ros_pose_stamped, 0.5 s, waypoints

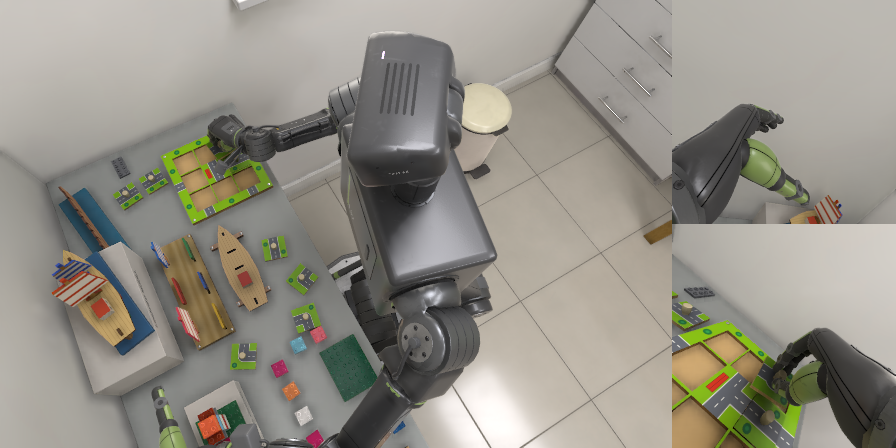R 352 -458 73, 24 -26 -93, 47 -81 35, 8, tips 15 34 124, 24 55 125, 6 59 125, -10 42 58, -22 41 53. L 485 231 511, 59 -76 -28, -81 -53 -26, 96, tips 15 12 123, 21 -106 124, 4 -106 125, -13 -107 122, -28 -104 102. Base. Camera 217 274 1136, -10 -37 -93, -97 25 0
right_pose: {position: {x: 0.3522, y: -0.4576, z: 0.0731}, orientation: {x: 0.948, y: 0.263, z: 0.083, w: 0.161}}
right_gripper: {position: 0.0079}
right_thumb: {thumb_x: 0.0148, thumb_y: 0.0343, thumb_z: 0.1241}
right_index: {index_x: 0.0237, index_y: 0.0555, index_z: 0.1252}
right_middle: {middle_x: 0.0060, middle_y: 0.0588, middle_z: 0.1248}
right_ring: {ring_x: -0.0102, ring_y: 0.0418, ring_z: 0.0585}
right_little: {little_x: -0.0216, little_y: 0.0405, little_z: 0.0532}
left_pose: {position: {x: 0.4854, y: 0.2307, z: 0.5112}, orientation: {x: 0.664, y: -0.448, z: 0.568, w: 0.188}}
left_gripper: {position: 0.0960}
left_thumb: {thumb_x: 0.0150, thumb_y: 0.0120, thumb_z: 0.1231}
left_index: {index_x: 0.0211, index_y: -0.1056, index_z: 0.1242}
left_middle: {middle_x: 0.0040, middle_y: -0.1062, middle_z: 0.1253}
left_ring: {ring_x: -0.0126, ring_y: -0.1069, ring_z: 0.1215}
left_little: {little_x: -0.0282, little_y: -0.1044, little_z: 0.1022}
base: {forward: 0.0000, left: 0.0000, turn_left: 0.000}

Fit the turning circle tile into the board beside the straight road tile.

right_pose: {position: {x: 0.3370, y: -0.4878, z: 0.0577}, orientation: {x: 0.967, y: 0.174, z: 0.077, w: 0.170}}
right_gripper: {position: 0.0000}
right_thumb: {thumb_x: 0.0149, thumb_y: 0.0403, thumb_z: 0.1220}
right_index: {index_x: 0.0229, index_y: 0.0525, index_z: 0.1243}
right_middle: {middle_x: 0.0059, middle_y: 0.0564, middle_z: 0.1239}
right_ring: {ring_x: -0.0104, ring_y: 0.0420, ring_z: 0.0587}
right_little: {little_x: -0.0214, little_y: 0.0410, little_z: 0.0527}
left_pose: {position: {x: 0.4853, y: 0.2305, z: 0.5113}, orientation: {x: 0.664, y: -0.448, z: 0.569, w: 0.188}}
